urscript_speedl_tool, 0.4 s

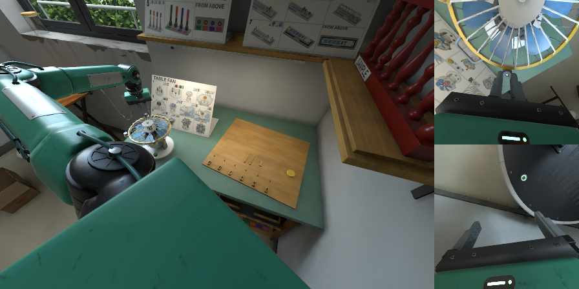R 120 1035 -390, -1 100 1, -8 -1 100, 110. L -386 511 680, 0 100 1, -92 0 -39, 15. Base. Head 46 49. Camera 1470, 0 75 66, 100 0 0

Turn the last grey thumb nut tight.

speedl(in_tool([0.000, 0.000, 0.000, 0.00, 0.00, 0.00]), a=5) # right
rq_move(0) # right
speedl(in_tool([0.001, -0.002, 0.000, 0.00, 0.00, 0.35]), a=5) # left
rq_move(254) # left
set_base([0.000, 0.000, 0.000])
set_head([0.00, 0.00])
